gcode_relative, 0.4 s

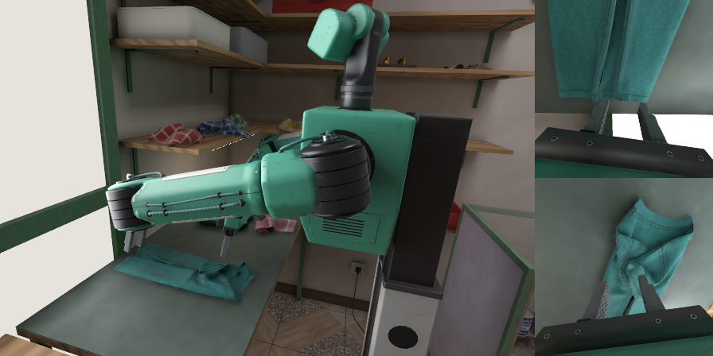R 411 -71 875, 12 27 -95, -39 90 20, 44. L 715 -10 865, 21 13 -97, 5 99 14, 44. Base. Camera 56 732 1387, 25 -93 -28, -96 -28 5

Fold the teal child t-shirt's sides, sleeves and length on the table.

T1 G91 G1 X-11.5 Y-0.4 Z23.9 A-3.0 B0.4 C-8.0 S44.3
T2 G91 G1 X-13.9 Y30.8 Z21.8 A-3.8 B0.2 C0.0 S44.3
